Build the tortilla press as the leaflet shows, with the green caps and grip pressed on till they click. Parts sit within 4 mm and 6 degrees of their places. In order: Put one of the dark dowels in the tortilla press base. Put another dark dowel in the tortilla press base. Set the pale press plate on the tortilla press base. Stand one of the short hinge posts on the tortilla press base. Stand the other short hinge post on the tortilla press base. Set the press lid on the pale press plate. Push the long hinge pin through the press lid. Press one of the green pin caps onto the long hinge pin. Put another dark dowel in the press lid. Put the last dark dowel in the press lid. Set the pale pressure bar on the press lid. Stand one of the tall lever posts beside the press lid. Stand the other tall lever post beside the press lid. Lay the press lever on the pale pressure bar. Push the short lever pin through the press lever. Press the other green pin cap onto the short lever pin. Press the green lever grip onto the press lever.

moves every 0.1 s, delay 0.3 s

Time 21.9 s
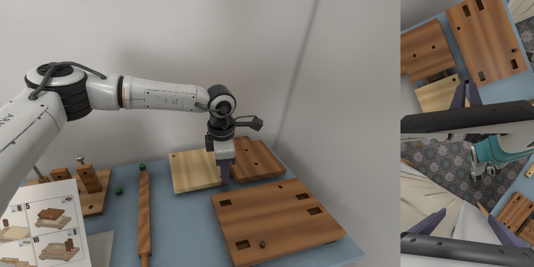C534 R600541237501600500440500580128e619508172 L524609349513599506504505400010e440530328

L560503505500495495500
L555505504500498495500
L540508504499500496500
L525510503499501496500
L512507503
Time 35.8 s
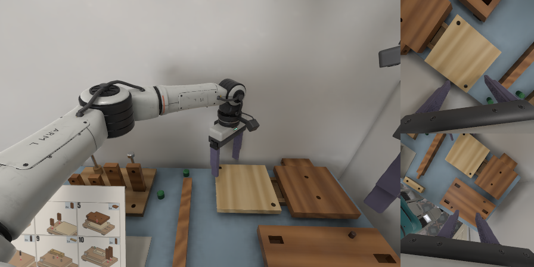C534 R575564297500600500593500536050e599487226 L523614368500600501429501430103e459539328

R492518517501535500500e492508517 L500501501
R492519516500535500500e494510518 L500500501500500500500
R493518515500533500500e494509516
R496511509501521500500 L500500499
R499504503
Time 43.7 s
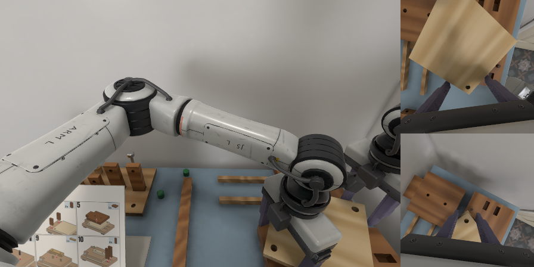C534 R596599314520598508531501405052e604507241 L546610297506600503532501405105e473535324

R497513493495488507500 L524498484498488500500
R497515493495488507500 L524499486498488501500
R496518493495488508500 L523501488498489502500
R495520494495489508500 L521503491498489503500
R494521495495491508500 L519505495499490503500
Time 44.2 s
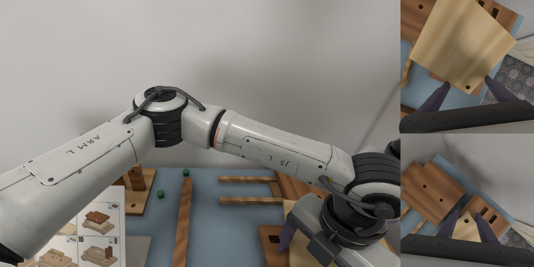C534 R600603312513599505552498414052e609512239 L555610284500600498552498415105e487537317

R493520496495492508500 L516506499500492502500
R492515496496495506500 L512504503501495500500
R491508495497497504500 L509501506501497499500
hold
hold
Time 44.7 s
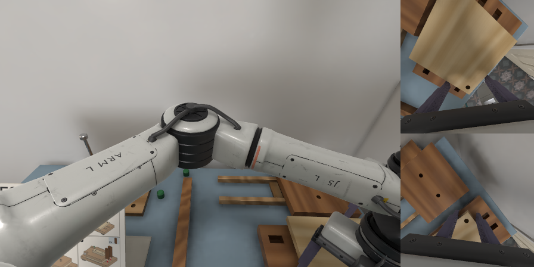C534 R602612312502600501566499425052e611521240 L562614276491599492566500425105e498540308

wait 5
R490502495498499504500 L505497508503499498500
R489503495 L504497508503499499500
L505498508502499499500
R491502494
R491505494497500503500 L506501508
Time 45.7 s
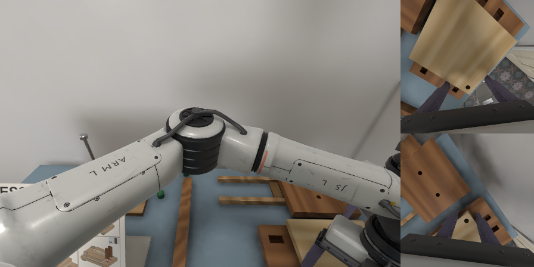C534 R602614312501600501568500427052e611523241 L563614276490599491568501427105e499541307

R491508494 L506504508
R491510494 L506507508
R491510494 L506508508
R491511494 L506508508
R491510494 L506507508
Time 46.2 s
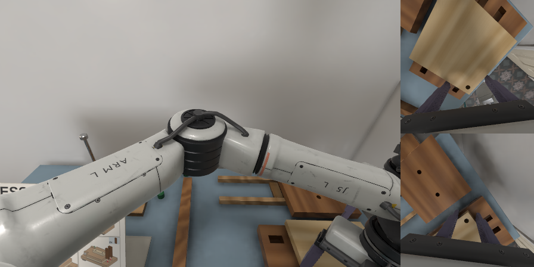C534 R601616312499600501568501427052e611524241 L562616276488599491568501427105e500542307

R491507494 L506504508
R492505494
L506502508
hold
hold
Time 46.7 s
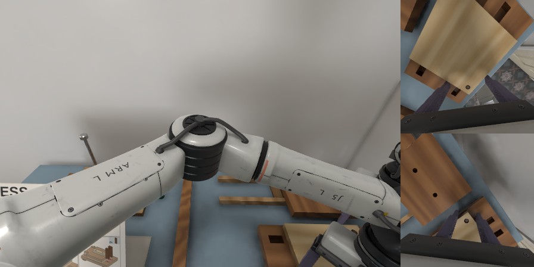C534 R602620313500600501568501427052e611526242 L562620276489599491568501427105e500544307

R496503498498500502504 L502500505502500498504
R500501501499500501500 L499499501501500499500
R502500503 L497498499
R502499503 L497498498
hold
R501499500
hold
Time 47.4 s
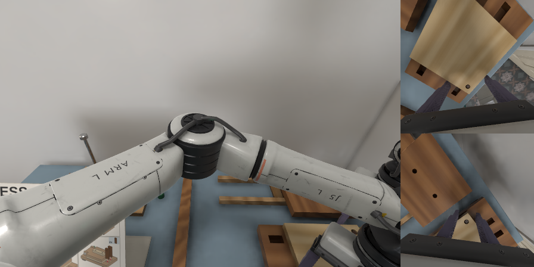C534 R602620313499600500568501427056e611527243 L562619276489599492568501427109e499543307

hold
hold
hold
L500491500
L497479501501500501500
L486467506503500504500
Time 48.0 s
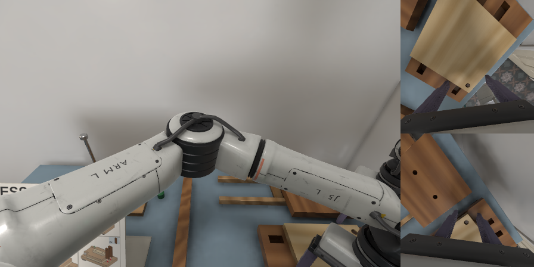C534 R602620314499600500568501427056e611527243 L561619275490599492568501427109e499543308

R499499500 L472461512505501508500
R499490500 L459463519505504510500
R498479499e500487497 L450470524505507511460
R492466495499500500500e499477494 L445477527504508510460e471472517
R485456489498501500500 L443483529503509509460e465466516
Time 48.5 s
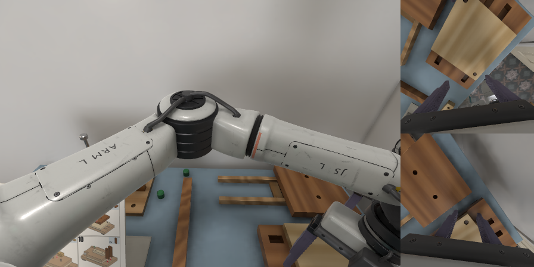C534 R602619313499600500568501427056e611527243 L553604279482598498567510426109e497535309

R479451483497501500500 L441488530501509508500e460472516
R476451478497501500500 L441491530500508508460e457483516
R474453475 L442493530500508507460e455481512
R473454473498501500500 L442495530500508506466e453482509
R473454472 L442495530499508506500e448490509
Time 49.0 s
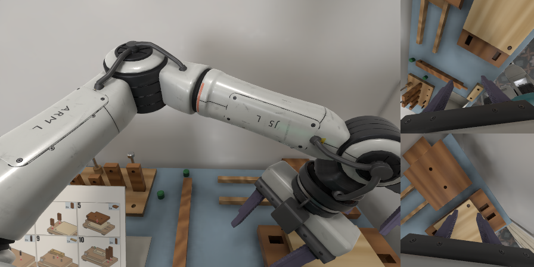C534 R595598308499600497567499426056e610515239 L523594295468594507552524418073e479521319

R472456471 L442496531498508505500e445496507
R471457470499500500500 L443496531498508505500e445489500
R471457469 L443496530498508504500e443492496
R471458469 L443496529498508504500e442500494
R471458470500499501500 L443497530497508503500
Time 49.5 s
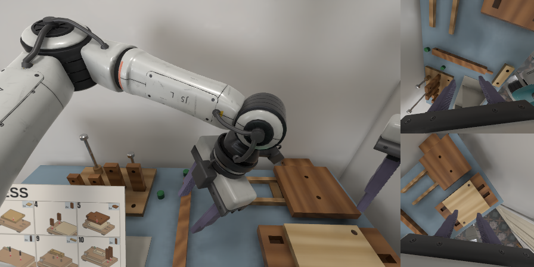C534 R580573293500600496566497425056e610500227 L492591311461591511537527411059e451514324

R471458470 L443498530497508503500
R473459471501499500500 L443498530497507503500
R479466477502499500500 L444499530497508502500
R486475484502499501500 L444500530496508501500e449518474
R492485491 L444501530496508501500
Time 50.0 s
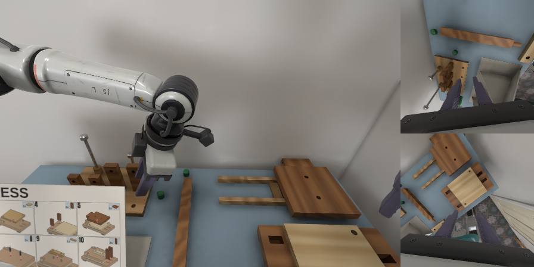C534 R565550276500600497567498426056e606489216 L461589328458590513522523405035e418515320

R497493496 L444503530495508500500
R499498499 L444509530494509499500
R499499500 L447515529494509498500
L455527526493508496500
L466538521492507493500
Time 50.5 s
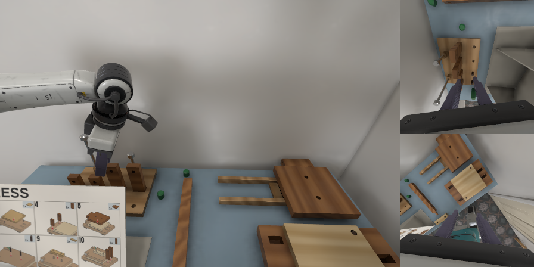C534 R559541270500600500568500427056e604485210 L431590344461591510508514401035e391527306

L482541513494505493500
L495536505496502494500
L501523502
L502511501500500498500
L501504501
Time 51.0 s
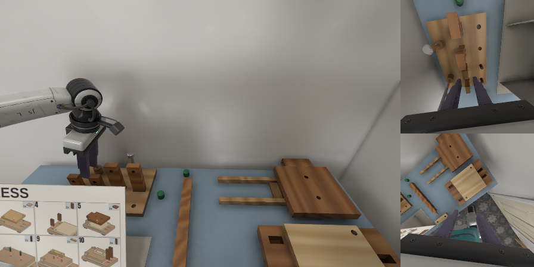C534 R559541270500600500568500427056e604485210 L414607354472596502497501400035e382537297

hold
hold
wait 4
L501503501
L501507503500501500500
L501513502
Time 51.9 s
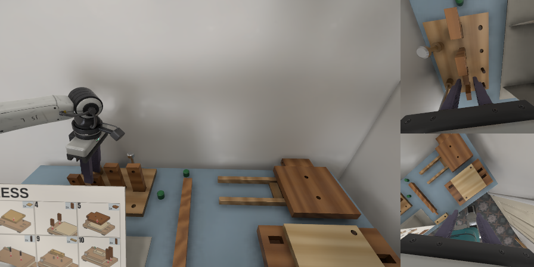C534 R559541270500600500568500427056e604485210 L414612354474597501497500400035e382538297

L501516501
L500512500
L500506500500500500500
hold
hold
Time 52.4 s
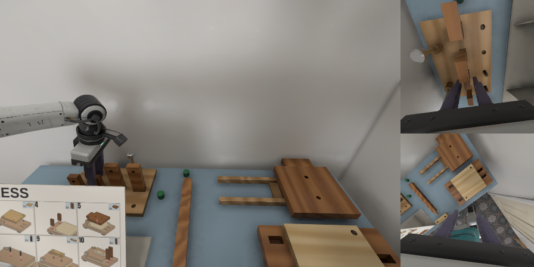C534 R559541270500600500568500427056e604485210 L414618355474597501496500400035e383538299

L500500500500500500464
hold
hold
hold
hold
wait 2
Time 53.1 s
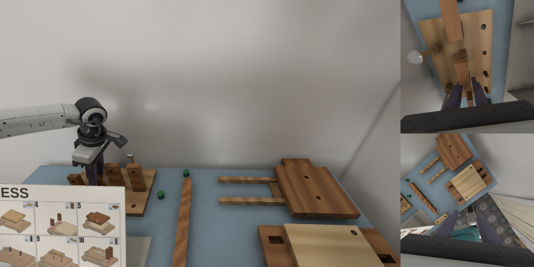C534 R559541270500600500568500427056e604485210 L414619355474597501496500400018e384538299

hold
R500500500501500500500 L500490500
R499500501 L499480498499499502500
L499470488498497510500
L501464479497494518500
L514457476497493522500
L529454477497493521500
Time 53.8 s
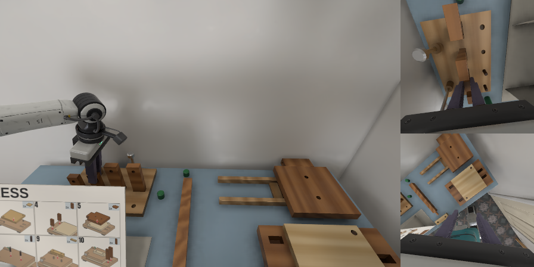C534 R559541270500600501568501427056e604485210 L414614355473596501497500400017e383537299

L543459480497495517500e549467537
L551467482497496512500e555460532
L556476483498497508500e557465526
L559484482499498505500e557473520
L561492481e558475514
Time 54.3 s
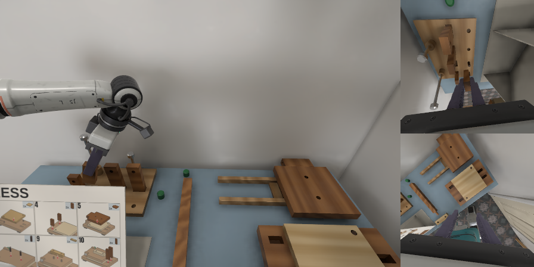C534 R559541270500600501568501427056e604484210 L425593343443582492508496400017e399527312

L562497480500499500500e557482510
L563503480500499498500e554492508
L563508479500500496500e551499506
R500500500 L562511479501501495500e549502503
L562514479501501494500e548505500
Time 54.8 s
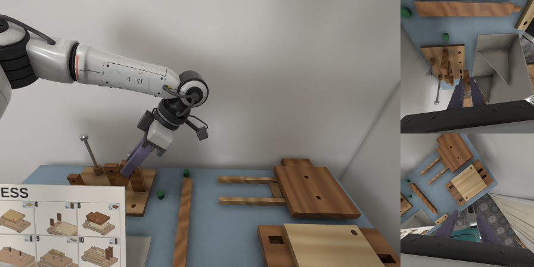C534 R559540270500600501568501427056e603484210 L457584333436576489511496401017e430512322

L562516480501502493500e547507498
L563517480501502492500e545508495
L563519481501502491500
L563521482501503490500
L564521483501503489500
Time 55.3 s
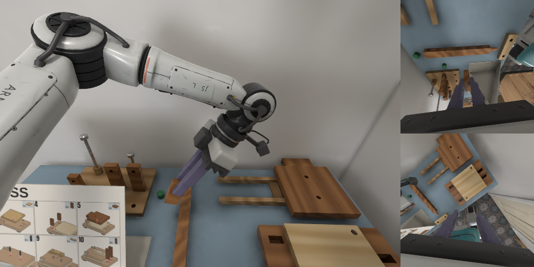C534 R559540270500600501568501427056e603484210 L490590322442581492509496400017e458513323

L564521485502503488500
L565521488502504487500
L563520490502504486500
L553515493502504488500
L541511497502503490500
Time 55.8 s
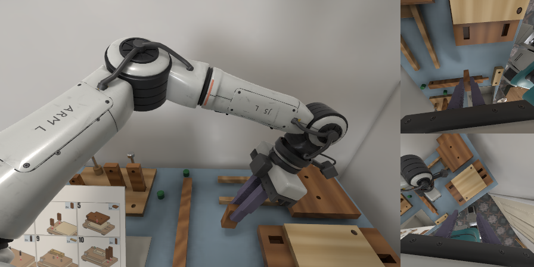C534 R559540270500600501568501427056e603484210 L524600312456590496503497400017e481520317

L526507499501502493500
L513503500
hold
L501501501500500499500
hold
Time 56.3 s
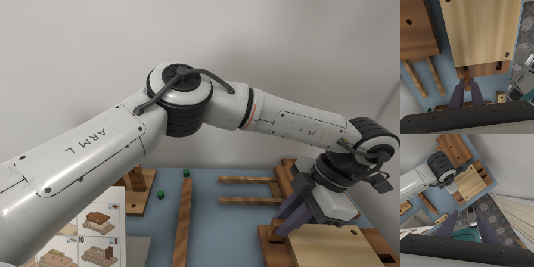C534 R559540270500600501568501427056e603484210 L548608308473596501497500400017e494526311

hold
hold
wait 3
L500502499
L500504499
L500506500
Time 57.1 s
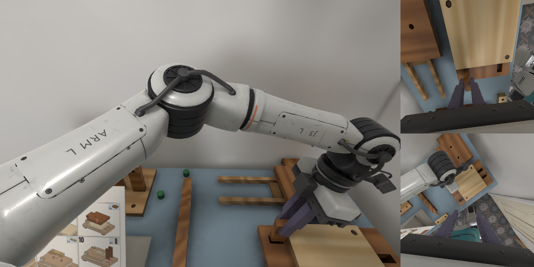C534 R559540270500600501568501427056e604484210 L550608309474597501496500400017e494527310

L500506500
L500506500
L500505500
L500505500
L500505500
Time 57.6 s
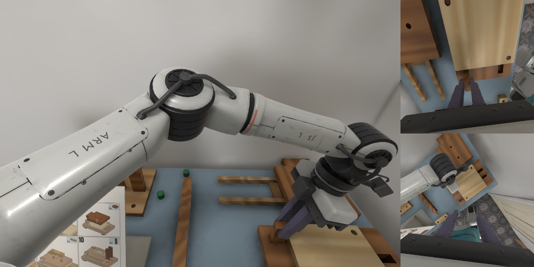C534 R559540270500600501568501427056e604484210 L550611308474597501497500400017e494528311

L500506500
L500506500
L500506500
L500505500
L500505500
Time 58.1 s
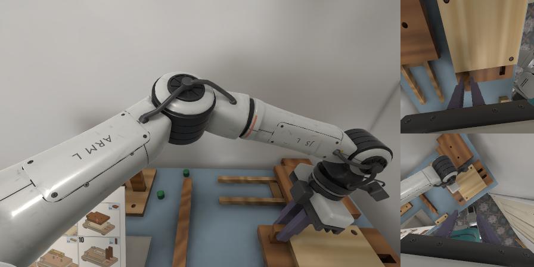C534 R559540270500600501568501427056e604485210 L550614308474597501497500400017e494530311

L500507500501500500500
L500508500
L500500500500500500500
hold
hold
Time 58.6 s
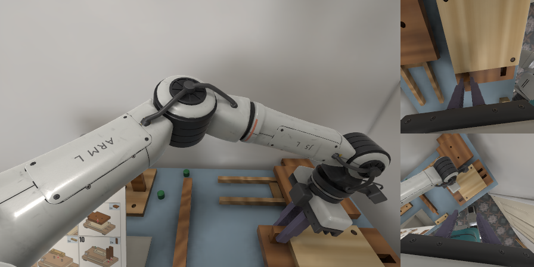C534 R559540270500600501568501427056e604485210 L550615309474597501497500400017e495531311

hold
hold
hold
L500500500500500500511
hold
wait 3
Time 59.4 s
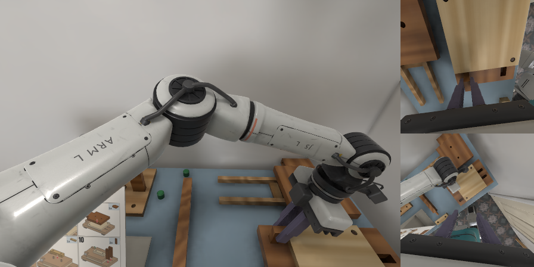C534 R559540270500600501568501427056e604485210 L550615308474597501497500400017e495530311

hold
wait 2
L499483500
L497466500501499500508
L484456504505492502500
L469455508509485505500
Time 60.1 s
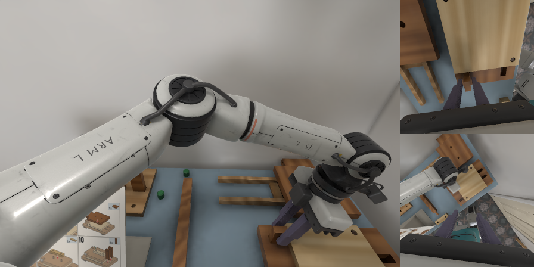C534 R559540270500600501568501427056e604484210 L549614308474597501497500400028e495530311

L456460513512477505500
L447468516514471505500
L441476519515468505500
L439482520516468504500e458473506
L438486521516468503500e456475504
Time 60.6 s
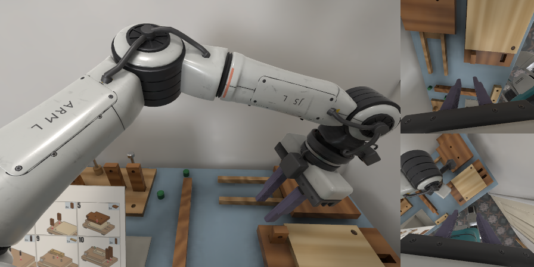C534 R559540270499600501568501427056e604485210 L535592313468594508523516404036e485515313

L437489520516468502500
L436493520517468502500
L436496521517469502500
L437497521517470502500
L437499520517470501500e456492495
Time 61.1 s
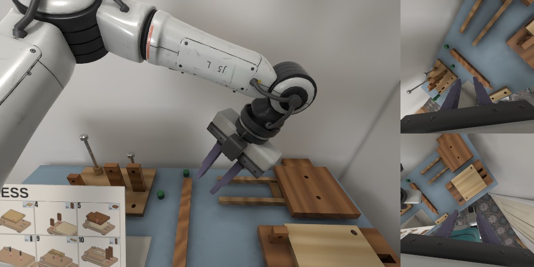C534 R559540270499600501568501427056e604485210 L501583324458590514570542442036e461501317

L436501520518470501500
L436502520518470500500
L437504520518470500500e450515496
L437506520519470501500e450522496
L436508519519470501500e450528494
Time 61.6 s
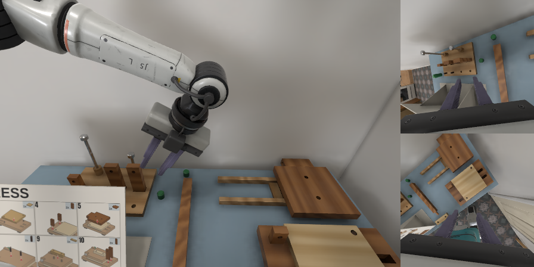C534 R559541270499600501568501427056e604485210 L467583335449585515586551503036e435497316

L437509519520470500500e450532491
L438512518520470500500e452539489
L438515518520470501500e457543487
L439519517520470501500e463544485
L445521514519472501500e470539484
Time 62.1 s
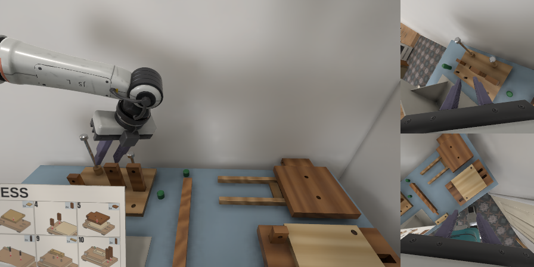C534 R559540270499600501568501427056e604485210 L434586345443581514567537564036e407509312

L465514508512483502500e484523490
L487505503505494502500
hold
hold
L481517505507487500500e495512497
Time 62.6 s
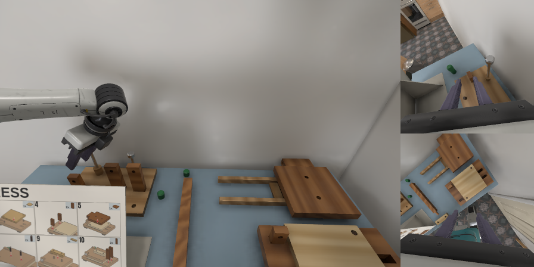C534 R559540270500600501568501427056e604485210 L409594352437577510532514594036e390529305

L464533510514476500500e491520494
L469537507510480500500e495516497
L484531504504490499500
L494520502501496499500
L498510501
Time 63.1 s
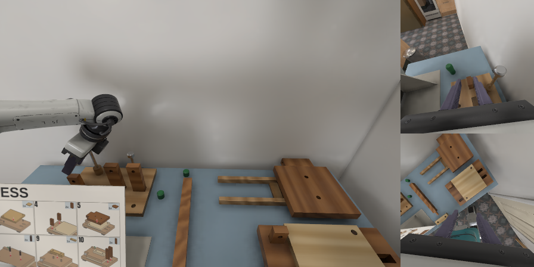C534 R559540270500600501568501427056e604485210 L399603355435576505510502599036e388533304

L499504500
hold
hold
hold
hold
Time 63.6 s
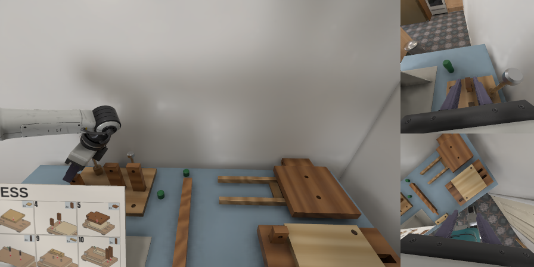C534 R559540270500600501568501427056e604484210 L397611355436576502504500600036e388536305

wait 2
L501506501
L501512501
L501514501
L500512501
L500508501
hold
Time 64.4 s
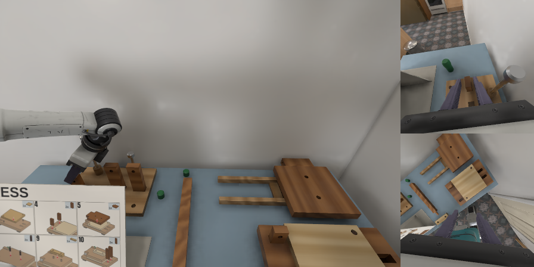C534 R559540270500600501568501427056e604484210 L397613356436576503504500600036e389536305

L501501500
L500501500500500500464
L500500500
hold
hold
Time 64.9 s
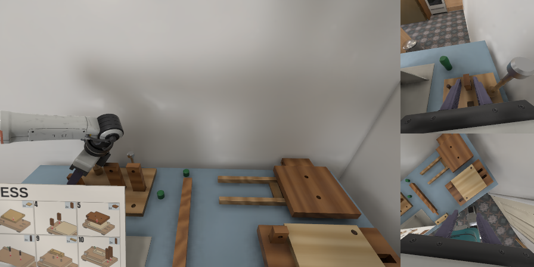C534 R559540270500600501568501427056e604484210 L397617356436576503504500600036e390536306

hold
hold
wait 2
L500491500
L502480498499502499500
L512473489495509497500
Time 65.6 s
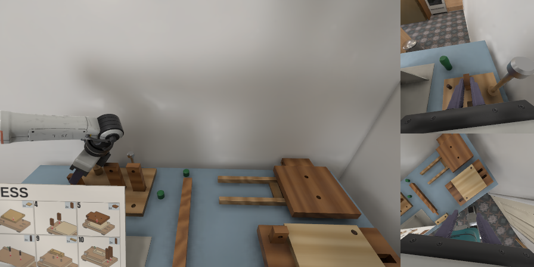C534 R559540270500600501568501427056e604484210 L397617356436576503504500600017e390536306

L523471479490517496500
L535473474487522494500
R500500500 L545477472485525492500
L551481472484527492500
L554484472485528491500
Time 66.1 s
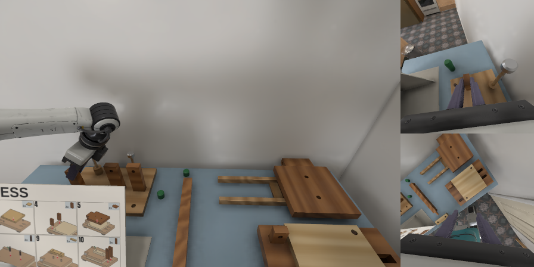C534 R559540270500600501568501427056e604484210 L402606351439579506518507598017e386536302

L556488473486529491500
L557491474487529491500
L559493475488530490500
L559494475489530490500e520483516
L560495476490531490500
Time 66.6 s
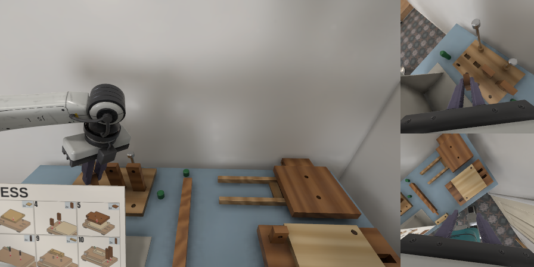C534 R559540270500600501568501427056e603484210 L429596336456589511566523572017e388533304

L560496477491531490500
R500500500499500500500 L560498477492531489500
L560499477494532489500e527489515
R500500500500500500500 L560500477496532489500e528490515
L560500477497532488500e529495514
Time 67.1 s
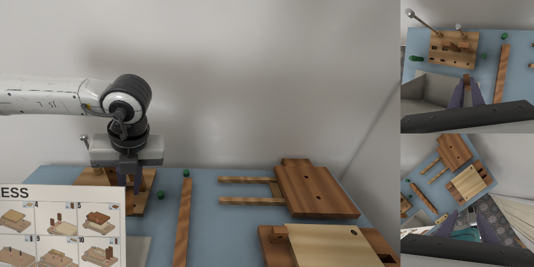C534 R559541270500600501568501427056e603484210 L461593323479597512596519519017e400525313

L559501477498532488500e528497513
L558502477500532488500e529499512
L558504477502532487500e529502511
L557505477503532486500e527506510
L556505476504531486500e528508510
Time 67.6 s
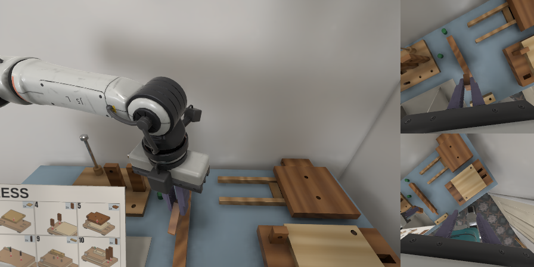C534 R559541270500600500568500427056e603484210 L492593311505599511592500460017e416521321

L555507475505530486500e530510509
L553510473507530485500e529514508
L551512471508529484500e530516506
L548515468510528483500
L542517467510525484500
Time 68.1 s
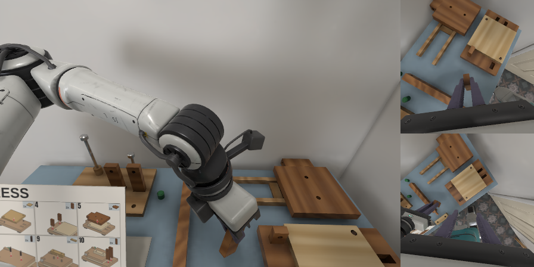C534 R559541270500600500568500427056e603484210 L522595298533594507552488416017e433523326

L526512477506516489500
L510505491
hold
hold
hold
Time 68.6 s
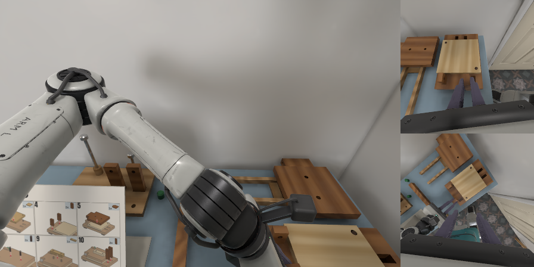C534 R559541270500600500568500427056e603484210 L543602283557582501507496400017e447533329

hold
L507506490502505496500
L513511482504509493500
L510509485504507494500e511512500
L505504492502503497500
L502502497
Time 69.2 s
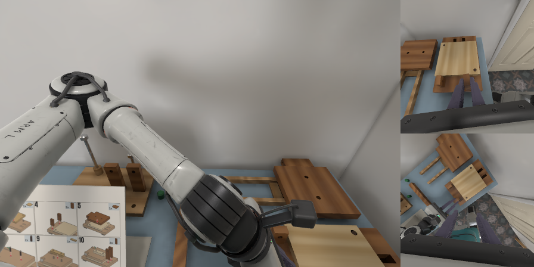C534 R559540270500600500568500427056e603484210 L545603281560580499503496400017e448535329

hold
hold
hold
hold
hold
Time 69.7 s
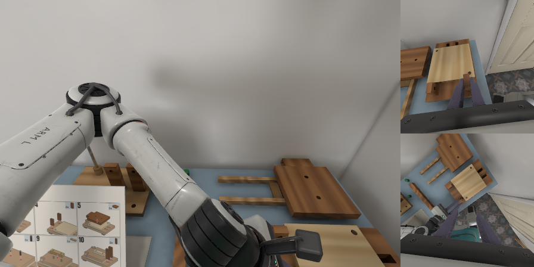C534 R559540270500600500568500427056e603484210 L548606277564577498497500400017e452539329

hold
L500500501500501499500
L500500503
L500502503
L501504502
L501505501
L500505500
L499506500
